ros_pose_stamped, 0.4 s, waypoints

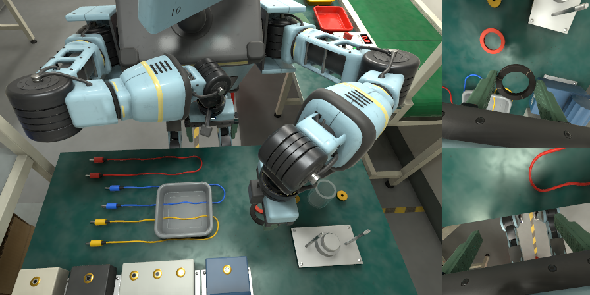R 305 33 47, 0 1 -100, 0 -100 -1, 110. L 566 121 133, 0 0 -100, 100 -5 0, 57. Base. Camera 739 -3 644, -55 8 -83, 11 99 2
right_pose: {position: {x: 0.3048, y: 0.0333, z: 0.0472}, orientation: {x: -1.000, y: 0.001, z: 0.002, w: 0.003}}
right_gripper: {position: 0.1100}
left_pose: {position: {x: 0.5662, y: 0.1209, z: 0.1330}, orientation: {x: 0.723, y: 0.690, z: -0.002, w: 0.001}}
left_gripper: {position: 0.0570}
base: {forward: 0.0000, left: 0.0000, turn_left: 0.000}

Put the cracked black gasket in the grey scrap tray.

right_pose: {position: {x: 0.3048, y: 0.0333, z: 0.0475}, orientation: {x: -1.000, y: 0.001, z: 0.002, w: 0.004}}
left_pose: {position: {x: 0.5148, y: -0.0152, z: 0.0990}, orientation: {x: 0.724, y: 0.690, z: -0.004, w: 0.002}}
left_gripper: {position: 0.0523}
